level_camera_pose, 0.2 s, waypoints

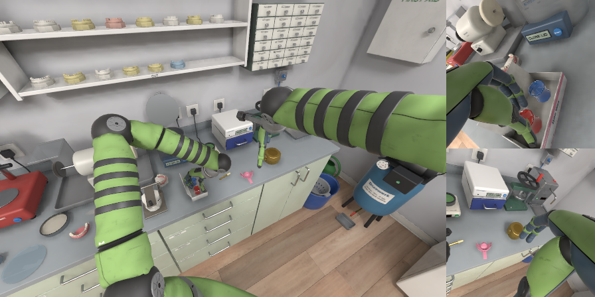R 139 397 446, 0 100 0, 32 0 95, 118, tips 15 -28 141, 23 110 144, 6 110 144. L -126 703 518, -11 99 -5, 93 9 -36, 43, tips 15 -12 147, 23 -70 144, 6 -70 144. Camera 745, 0 65 76, 100 0 0
R535599361500600500532500595118t500500500i500500500m500500500 L468676380489599495593509464043t500500500i500500500m500500500

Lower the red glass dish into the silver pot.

L469678379489599495593509464043t500501500
